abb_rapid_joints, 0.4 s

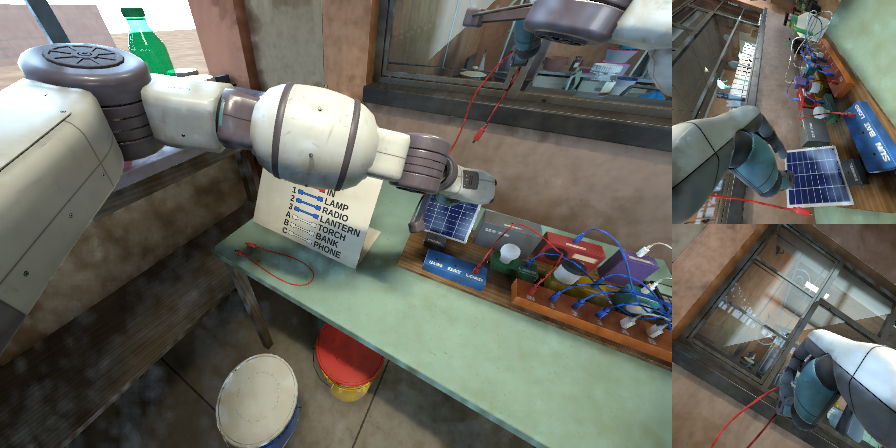R joints 137 53 -88 118 24 -88 80, 816 -248 531, 68 -25 -69, 65 -23 72, 0, tips 23 47 134, 28 63 136, 9 55 80. L joints 129 22 -104 109 36 -37 18, 748 -206 241, 72 -8 -69, 0 99 -12, 11, tips 21 -36 153, 23 -81 155, 8 -54 93. Torso joints 404. Base. Camera 230 11 583, 74 10 -66, 14 -99 0
T_ROB_R: MoveAbsJ [137.4,52.8,-87.9,118.1,24.5,-87.9,80.3], vmax, fine, tool0;
T_ROB_R: g_MoveTo 0.0;
T_ROB_R: Set_thumb [23.4,47.2,133.9];
T_ROB_R: Set_index [28.4,63.4,135.6];
T_ROB_R: Set_middle [8.8,55.4,79.7];
T_ROB_L: MoveAbsJ [129.0,21.8,-104.0,108.6,36.0,-37.2,18.1], vmax, fine, tool0;
T_ROB_L: g_MoveTo 11.0;
T_ROB_L: Set_thumb [21.2,-36.1,153.1];
T_ROB_L: Set_index [23.2,-80.7,155.2];
T_ROB_L: Set_middle [8.4,-54.3,92.7];
Set_torso [404.3];
Set_base [0.0,0.0,0.0];

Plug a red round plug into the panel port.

T_ROB_R: MoveAbsJ [137.3,53.0,-87.9,118.2,24.5,-87.9,80.4], vmax, fine, tool0;
T_ROB_R: Set_thumb [24.5,51.8,131.8];
T_ROB_R: Set_index [28.7,59.2,133.3];
T_ROB_R: Set_middle [8.8,55.2,80.3];
T_ROB_L: MoveAbsJ [126.7,20.5,-104.7,102.6,35.8,-32.5,15.5], vmax, fine, tool0;
T_ROB_L: g_MoveTo 11.2;
T_ROB_L: Set_thumb [21.3,-35.8,153.2];
T_ROB_L: Set_index [23.2,-80.2,154.7];
T_ROB_L: Set_middle [8.4,-54.5,93.1];
